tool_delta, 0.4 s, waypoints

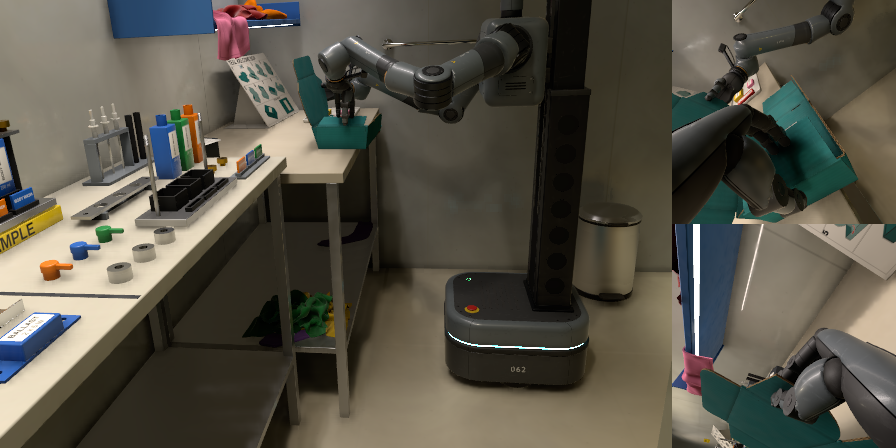R -67 218 2083, -23 -20 -95, -96 22 19, 0, tips 17 37 123, 24 50 125, 6 50 124, -13 49 121. L 20 287 1807, 0 100 10, -16 10 -98, 57, tips 17 -10 124, 27 -84 125, 6 -84 125, -16 -83 121. Base. Camera 1187, -2 33 94, 100 5 0

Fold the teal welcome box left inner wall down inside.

R496459498506500473501t506537479i498475487m500488493r501493497 L500500501500500500500t500499500i500501500m500500500r500500500 B500500500
